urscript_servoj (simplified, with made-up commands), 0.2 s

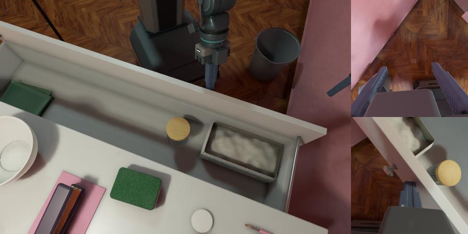R joints -5 42 52 -10 -66 3, 642 -160 164, 42 -13 -90, 3 -99 16, 0. L joints 4 157 186 0 -90 -4, 791 222 140, 0 0 -100, 0 -100 0, 80. Torso joints 525. Camera 876 -372 707, -33 15 -93, 41 91 0
right: servoj([-0.0817, 0.042, 0.052, -0.1804, -1.1536, 0.0553])
right: rq_move(255)
left: servoj([0.0693, 0.157, 0.186, -0.0004, -1.5717, -0.0693])
left: rq_move(0)
set_torso([0.525])

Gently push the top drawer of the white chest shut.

right: servoj([-0.0149, 0.058, 0.069, -0.1608, -1.1375, -0.0067])
right: rq_move(254)
